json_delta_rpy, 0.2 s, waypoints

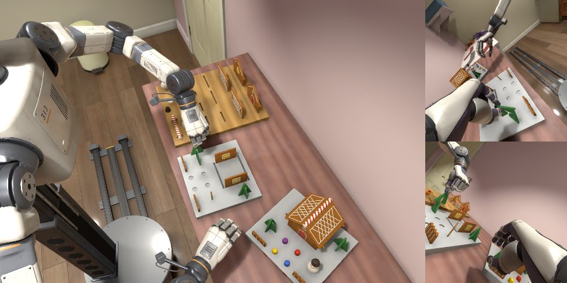R 489 -227 111, 46 49 -74, 52 53 67, 30, tips 15 24 124, 21 69 126, 4 69 125, -12 70 122, -27 72 109. L 445 99 134, 1 -4 -100, -20 98 -4, 0, tips 15 -40 124, 16 -56 125, 7 -44 67, -10 -41 59, -22 -41 53. Base. Camera 463 -589 1070, 4 59 -81, 98 -16 -7

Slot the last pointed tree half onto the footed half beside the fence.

{"right": {"position": {"x": -0.1, "y": 0.0, "z": 0.1}, "thumb": {"thumb_x": 0.0, "thumb_y": -0.2, "thumb_z": 0.4}, "index": {"index_x": 0.0, "index_y": 0.1, "index_z": 0.2}, "middle": {"middle_x": 0.0, "middle_y": 0.3, "middle_z": 0.0}, "ring": {"ring_x": 0.0, "ring_y": 0.5, "ring_z": 0.1}, "little": {"little_x": 0.1, "little_y": 0.3, "little_z": -0.1}}, "left": {"position": {"x": 0.0, "y": 0.0, "z": -8.0}, "rotation": {"roll": 0.4, "pitch": 0.9, "yaw": 0.0}, "thumb": {"thumb_x": 0.9, "thumb_y": -5.9, "thumb_z": -1.7}, "index": {"index_x": 0.7, "index_y": 5.6, "index_z": -1.7}, "middle": {"middle_x": 0.0, "middle_y": 0.0, "middle_z": -0.1}, "ring": {"ring_x": -0.1, "ring_y": -0.1, "ring_z": -0.1}, "little": {"little_x": 0.2, "little_y": 0.0, "little_z": -0.1}}, "base": {"forward": 0.0, "left": 0.1, "turn_left": 0.0}}
